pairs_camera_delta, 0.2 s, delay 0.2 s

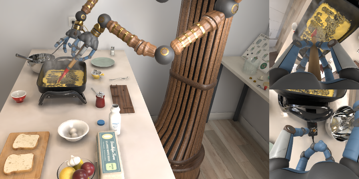R -499 -287 1870, -34 94 9, -81 -34 48, 55, tips 0 -37 179, 141 0 160, 0 38 178, 26 0 113. L -356 -205 1526, -64 71 30, -8 -44 89, 20, tips 0 20 178, 20 1 179, 0 -20 178, -19 0 178. Base. Camera 844, 8 -87 -49

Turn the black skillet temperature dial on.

R: position x=+0 y=+0 z=+0 grip=-1 index index_x=-1 index_y=+0 index_z=+0 middle middle_x=+0 middle_y=+0 middle_z=+0 ring ring_x=+0 ring_y=+0 ring_z=+0 | L: position x=+63 y=-26 z=-1 rotation rx=+2.7 ry=+7.7 rz=-14.1 grip=-15 thumb thumb_x=-2 thumb_y=-19 thumb_z=-11 index index_x=-30 index_y=+0 index_z=-19 middle middle_x=+0 middle_y=+27 middle_z=-17 ring ring_x=+27 ring_y=+1 ring_z=-17 | base forward=+0 left=+0 turn_left=+0.0
